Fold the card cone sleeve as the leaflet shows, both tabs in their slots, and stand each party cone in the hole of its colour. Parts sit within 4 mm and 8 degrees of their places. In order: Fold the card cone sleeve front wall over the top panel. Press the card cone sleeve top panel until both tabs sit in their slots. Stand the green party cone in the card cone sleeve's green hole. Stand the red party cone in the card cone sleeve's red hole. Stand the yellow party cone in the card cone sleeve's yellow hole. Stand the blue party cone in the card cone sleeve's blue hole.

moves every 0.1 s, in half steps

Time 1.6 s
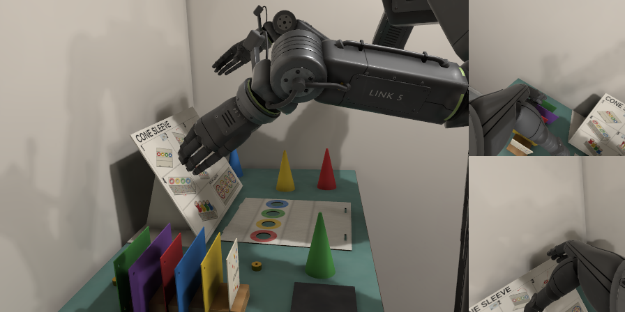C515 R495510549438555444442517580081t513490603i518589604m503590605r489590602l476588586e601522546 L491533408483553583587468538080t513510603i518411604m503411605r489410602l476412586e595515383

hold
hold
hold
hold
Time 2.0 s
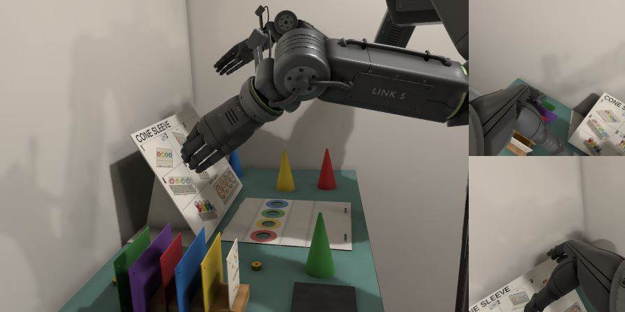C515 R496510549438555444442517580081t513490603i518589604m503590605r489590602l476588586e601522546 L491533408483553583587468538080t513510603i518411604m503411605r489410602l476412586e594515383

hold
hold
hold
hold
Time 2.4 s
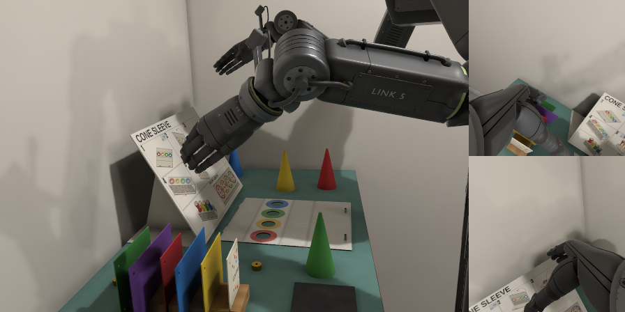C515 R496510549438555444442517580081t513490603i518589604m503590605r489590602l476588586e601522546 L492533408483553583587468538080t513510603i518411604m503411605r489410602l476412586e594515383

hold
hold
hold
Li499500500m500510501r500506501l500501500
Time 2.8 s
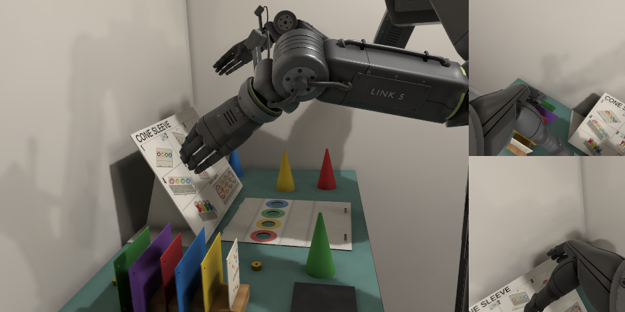C515 R495510549438555444442517580081t513490603i518589604m503590605r489590602l476588586e601522546 L491533408483553583587468538080t513510603i518411604m503411605r489410602l476412586e594515383

Li497500500m500537490r500528499l501515506
Li496500500m501550470r501552479l504541500
Li496500500m502538461r502549457l506553479
Lm502518469r500528459l504538462
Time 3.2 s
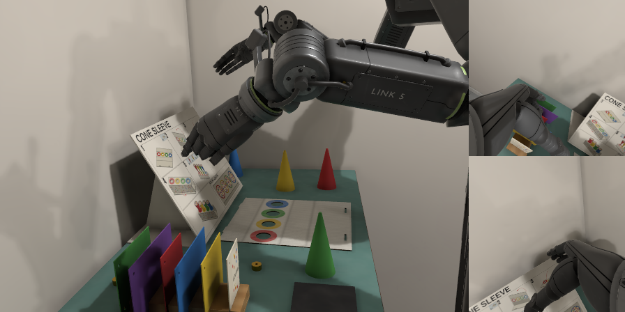C515 R496510549438555444442517580081t513490603i518589604m503590605r489590602l476588586e601522546 L492533408483553583587468538061t513510603i514411604m505461573r490465573l482461579e594515383

Lm501504486r500505474l501516465
Lm500502494r500500490l500500483
Lm500501496r500500496l501500496
Ll501500498
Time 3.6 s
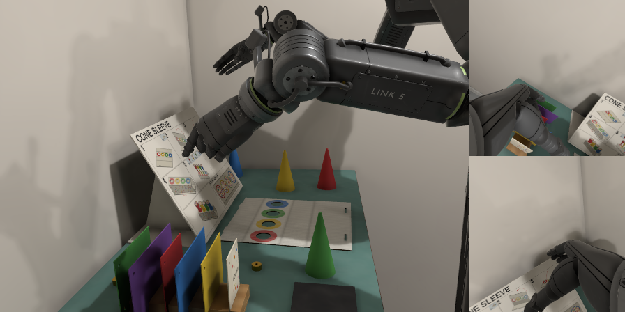C515 R496510549438555444442517580081t513490603i518589604m503590605r489590602l476588586e601522546 L491533408483553583587468538060t513511603i513412604m505464563r491466557l482467553e594515383

Rr500495501l500499500 Lr501500499l501500498
Ri501500500m501500500r500472498l501485506
Ri502500500m502500500r501448478l504459500
Rr502452460l506447479 Ll500500499
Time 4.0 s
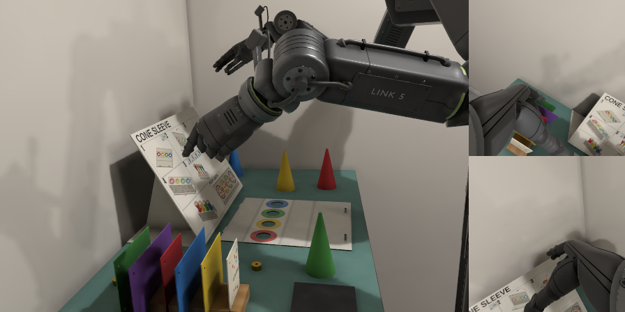C515 R496510549438555444442517580081t513490603i519589604m505590605r491549593l479560591e601522546 L491533408483553583587468538060t513511603i513412604m505464562r492466556l482467551e594515383

Rr501473458l504462462
Rr501493476l501484465
Rr500499490l500500483
Rr500500496l501500495
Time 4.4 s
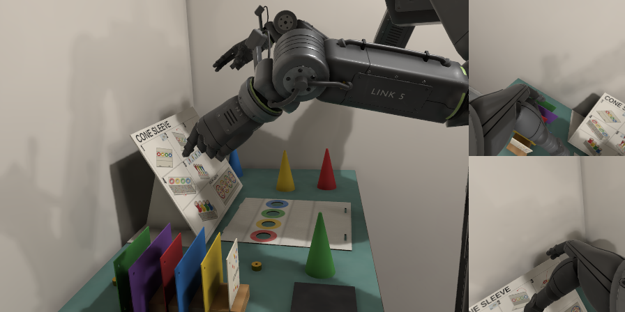C515 R496510549438555444442517580081t513489603i520589604m505590605r491533558l482533553e601522546 L491533408483553583587468538060t513511603i513412604m505464562r492466556l482467550e594515383

Rt500505501i500492501m500495500r500500496l501500497 L505498503498502500500t500495501i500505501
R504500497504498497500t500510501i500487501m500489500 L506500509496506503500t500491500i500510496
R505500495507494495500t500511501i500486501m500488500 L508500521491514504500t500489496i500512492
R504502491512490490500t500513500i500489500m500488500 L511502535485522507500t500487489i500509489
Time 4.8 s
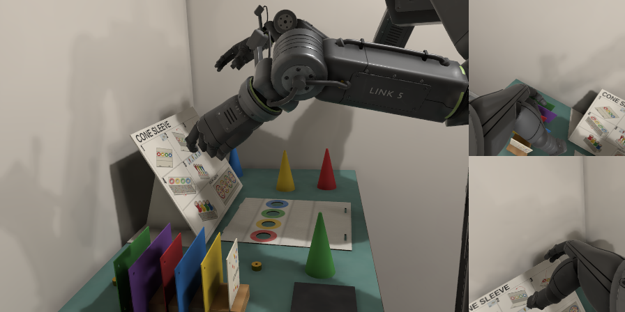C515 R496510548440558444441516579065t513500605i520575606m505579605r492533555l482533550e600522546 L492533410487555582589471534042t513500602i513426600m505464562r492466556l482467550e594515382

R504502489516488487500t500512500i500489500m500488500e493480540 L515502546479530508500t500488487i500508488
R504504487517488484500t500512500i500489500m500488500e494472554 L516504554478534510500t500492491i500503494
R506504487519486484500t500513500i500489500m500488500e493466560 L517504558476536511500t500496495i500504496
R506504487519486484500t500510500i500495500m500493500e491464559 L517504560476538511500t500499500i500502500r500500499
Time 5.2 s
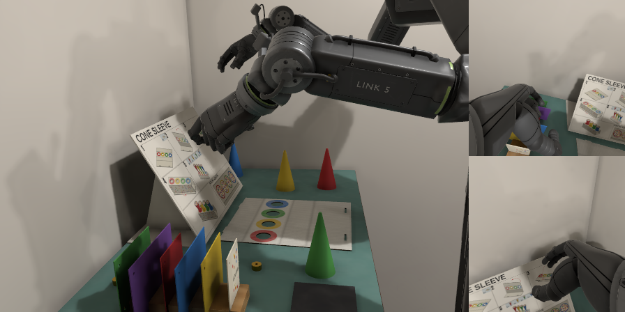C515 R496511546451569447436513576036t513514605i520562606m505564605r492533555l482533550e599517554 L495535420500567575596481518029t513490591i513431592m505464562r492466556l482467550e592514380

R505504485519486484500t500503500i500496500m500495500e488460555 L519502559476538511500t500493500i501508498m500500498r500500498l500500498
R505504485519486484500t500503500m500496500e485458552 L519504559476538511500t500498499i500501499m500499500r500500499l501500500
R505504485519484484500t500505499i500495499m500496499e482458546 L519506557476538511500t500500499i500499500r500500501
R505504485519484484500t500501500i500499500m500498500e480458543 L517508558478538510500m500500501r500500501l500500501
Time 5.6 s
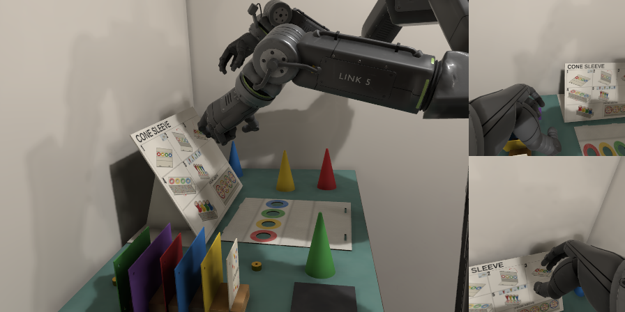C515 R497513543463580452431510571027t513519604i520558605m505559605r492533555l482533550e597510564 L499536430511578562599488497027t513488591i513433591m505463562r492466555l483467550e587513377

R505506485519486484500t500501500e476458537 L517510558479540510500
R503508485517486483500e474458533 L517514558481542508500
R505512483517486483500e473456531 L517518558483542507500
R505514481517484483500e472450534 L517520556485542507500
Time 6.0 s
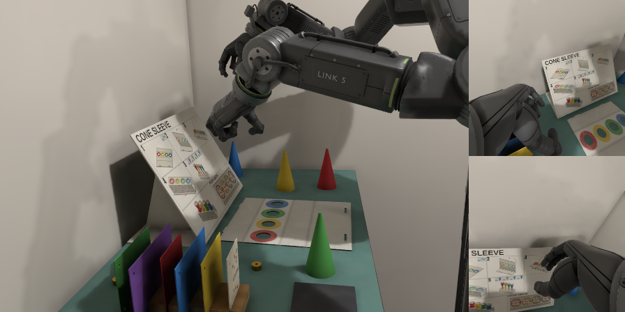C515 R498515540476588459426510566028t513519604i520559606m505559605r492533555l482533550e592503570 L502540441521585548596492472028t513489591i513433592m505464562r492466556l482467550e579513375

R506518480517484481500e470444534 L517520556485542507500
R506520480515484481500e467442529 L517520556485544505500
R506522480515486481500e466442525 L517520558485544505500
R506522478515486481500e463444517 L517520558485544507500
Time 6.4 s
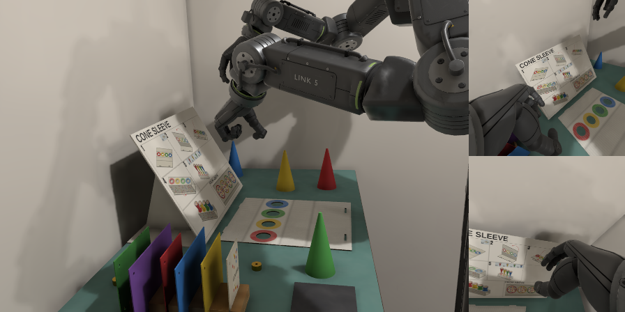C515 R499519537490594467421513560027t513519604i520559606m505559605r492533555l482533550e587493576 L505544451529590532585491448028t513489591i513433592m505464562r492466556l482467550e569514375

R506524480515484481500e461446511 L519524556487542508500
R506524480515484481500e460450505 L518528554489542508500
R508528478515484481500e461458499 L518534552492544510500
R510538476512484479500e462468493 L516538552494544509500
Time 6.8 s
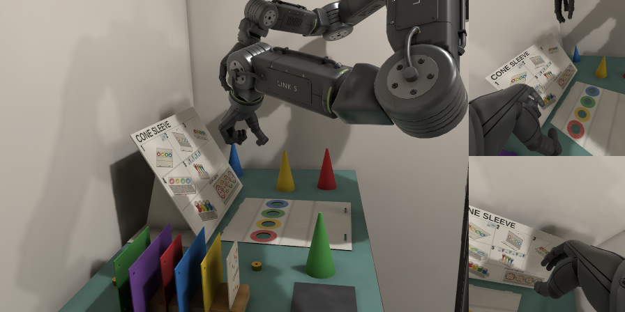C515 R500525533505597476417518553027t513519604i520559606m505559605r492533555l482533550e580484577 L508550460531594517568491427028t513489591i513433592m505464562r492466556l482467550e560515379

R509550474508482480500e464472491 L516542552496544511500
R511560471505482481500e465476488 L516542550496544511500
R512568469503482481500e464480484 L518542550496544511500
R512572469503482481500e461482479 L518542550498544511500
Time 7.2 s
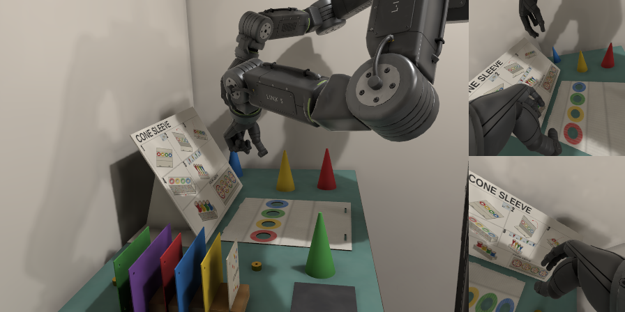C515 R502536528520596480415527545027t513519604i520559606m505559605r492533555l482533550e574479575 L510558469528596506546492411028t513489591i513433592m505464562r492466556l482467550e553517385

R513574471501482482500e465490476 L518542552498544511500
R513574473499484484500e472508473 L516544550496544511500
R513576473496486489500e483524473 L518548552496544511500
R514578475493488493500 L518554554498544513500
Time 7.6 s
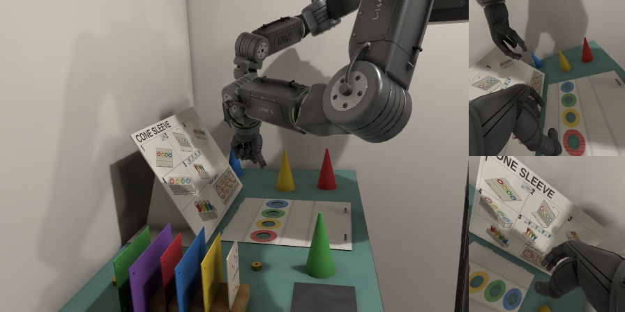C515 R505550523531593482414536536027t513519604i520559606m505559605r492533555l482533550e568480571 L513567478522598497520492402028t513489591i513433592m505464562r492466556l482467550e548520394

R512578477491490496500 L521564557503544516500
R512578479489492498500e510552476 L521576559505542517500
R512578479488494500500 L522586561510540519500
R512578479488494500500 L522592561510540519500
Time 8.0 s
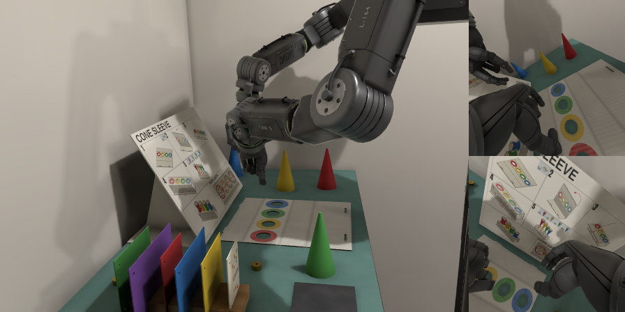C515 R507565519534591477413539528027t513519604i520559606m505559605r492533555l482533550e569488566 L516582489510599496493496400028t513489591i513433592m505464562r492466556l482467550e545522404

R513574481488494500500 L521590557510536519500
R511568484490496502500 L515582548509530517500
R508556488494498501500 L513564534507522513500
R505538495 L508544519503512507500
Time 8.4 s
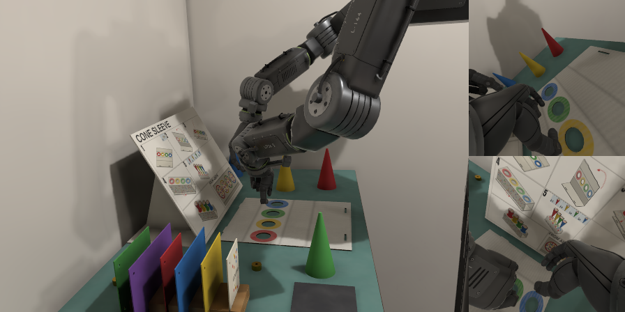C515 R508577517534590473412541524027t513519604i520559606m505559605r492533555l482533550e571495562 L518596498501600499476500403028t513489591i513433592m505464562r492466556l482467550e544524416

R504520497 L505524507
R502510498 L502510502
hold
L502500500
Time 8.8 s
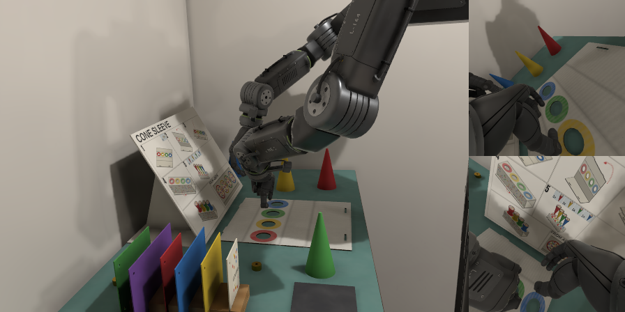C515 R508579516534590473412541524027t513519604i520559606m505559605r492533555l482533550e571497560 L519598498500600500475500403028t513489591i513433592m505464562r492466556l482467550e545524418

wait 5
R504498499 L504498499
hold
R504498499
L502498498
hold
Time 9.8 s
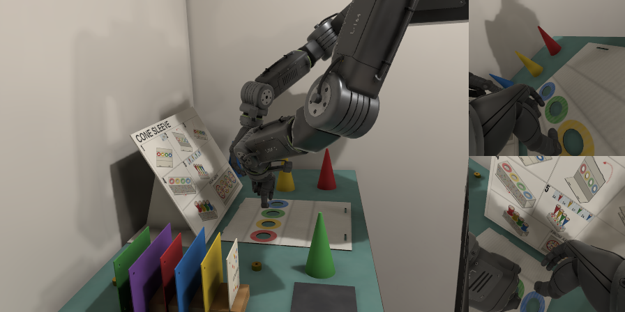C515 R508579516534590473412541524027t513519604i520559606m505559605r492533555l482533550e571497560 L519598498500600500475500403028t513489591i513433592m505464562r492466556l482467550e545524418

hold
L504512497
L506526497
L509540496
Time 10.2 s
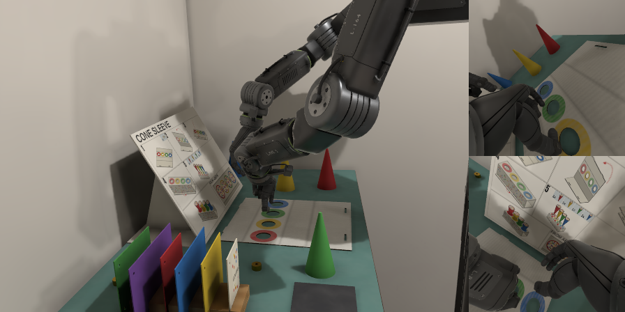C515 R508579516534590473412541524027t513519604i520559606m505559605r492533555l482533550e571497560 L519601498501600500475500403028t513489591i513433592m505464562r492466556l482467550e545524419

L509542494
L507536495
L504524497
L502512500
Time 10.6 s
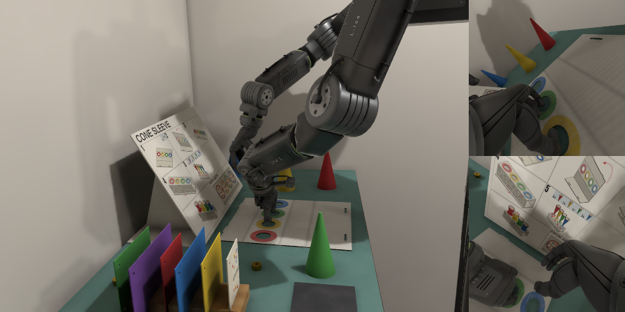C515 R508579516534590473412541524027t513519604i520559606m505559605r492533555l482533550e571497560 L520607497500600500475500403028t513489591i513433592m505464562r492466556l482467550e546525423

hold
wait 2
L502500500
L502502498
L502504498
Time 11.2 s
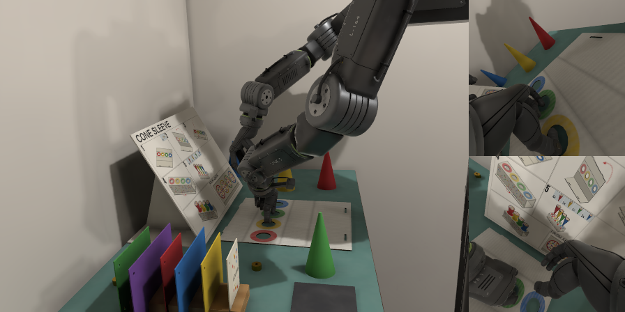C515 R508579516534590473412541524027t513519604i520559606m505559605r492533555l482533550e571497560 L520608497500600500475500403028t513489591i513433592m505464562r492466556l482467550e546525423

hold
L502502500t501495500i501505500
hold
Li501505500
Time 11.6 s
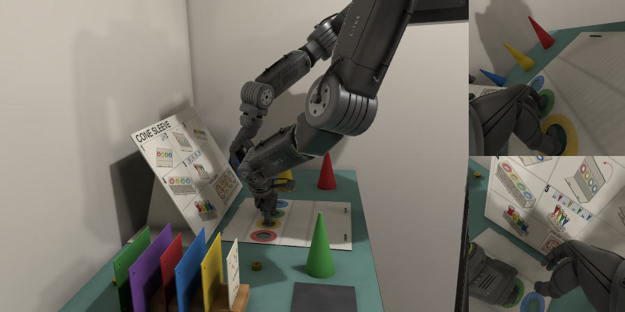C515 R508579516534590473412541524027t513519604i520559606m505559605r492533555l482533550e571497560 L520609497500600500475500403023t514486591i514436592m505464562r492466556l482467550e546525424

Lt500497500i500505500
Li500505500
Li500505500
Lt500498500i500505500
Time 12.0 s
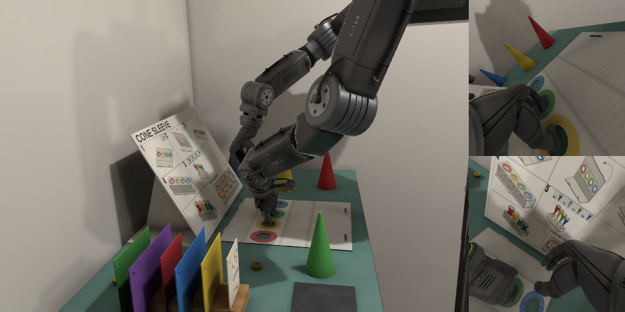C515 R508579516534590473412541524027t513519604i520559606m505559605r492533555l482533550e571497560 L520609497500600500475500403017t514483591i514442592m505464562r492466556l482467550e546525424

Li500501500
Lt500496498i501504498m500500499r500500499l500500499
L500502500m500500498r500499498
L500504500t500495498i501506498r500500498l500500498
L502504500i501507498m500500498r500500498
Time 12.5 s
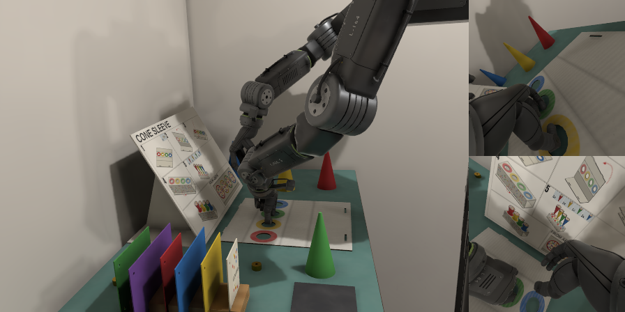C515 R508579516534590473412541524027t513519604i520559606m505559605r492533555l482533550e571497560 L520609497500600500475500403017t514482591i514441591m505463560r492466554l482467549e546524424

R502498500 Lt500494498i501508498m500500498r500500498l501499498
L502502500m500500498
Lt500493498i501509497m500500498r500499498l500499498
hold
Lt501491497i502511496m500500498r500499498
hold
L502500500t501490497i502512496l501500499
hold
Lt501488496i502513495m500499499r500500499
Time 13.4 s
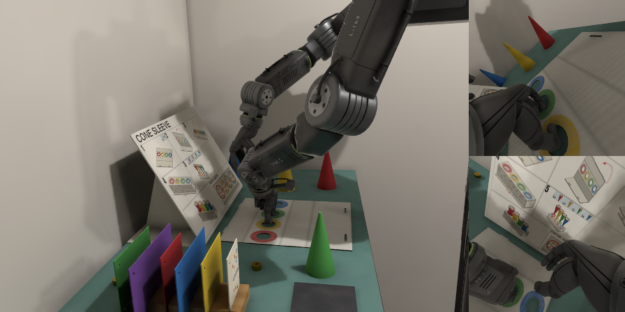C515 R508579516534590473412541524027t513519604i520559606m505559605r492533555l482533550e571497561 L520609497500600500475500403017t514482591i514442592m505463556r492465550l482466545e546524424

hold
Lt501487495i503514494m500499498r499500499l500499499
hold
R500502498 Lt501485494i503515493r500499498l500499499
R496510499498498498500 L504496497
R492520500497498494500 L506490497500500502500
R486530503497500493500 L509482496501500506500m500500498l500500499
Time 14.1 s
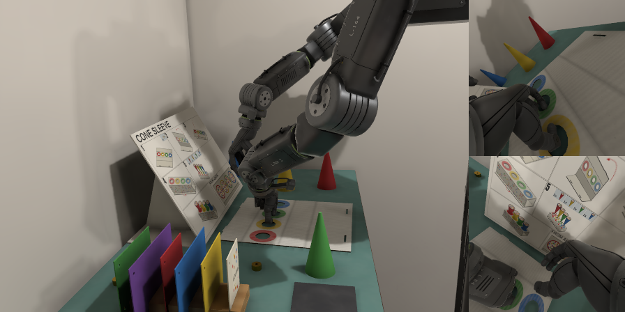C515 R507581516536589472412542523027t513519604i520559606m505559605r492533555l482533550e570497559 L520608497500600500475500403017t514482591i516442592m505462554r492464548l482465544e546525423

R482536501498500490500 L514476497504500509500
R482538501498500490500 L519472494505500515500
R484536501498500490500 L521474494505500517500
R488528500499500494500 L519478494505500515500
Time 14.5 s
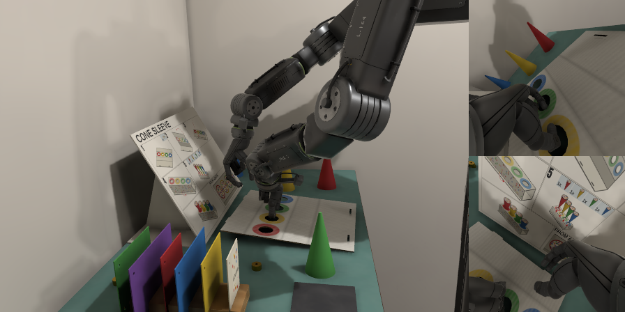C515 R504588517542586471415548522027t513519604i520559606m505559605r492533555l482533550e566500550 L523604496492600502475500403017t514482591i516442592m505462553r492464547l482465543e550526416

R492528500499500496500 L514486497504500509500
R498536500 L508492499501500506500
R508540499
R521536494
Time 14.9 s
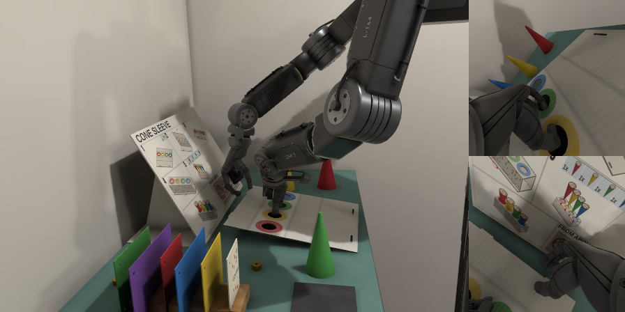C515 R503594517544585470416551522027t513519604i520559606m505559605r492533555l482533550e564503542 L524602496487599503475500403017t514482591i516442592m505462552r492464547l482465543e552526413

R527524493
R531514492e511504516
R526504495t500505500i500494500m500495500e508498519
hold
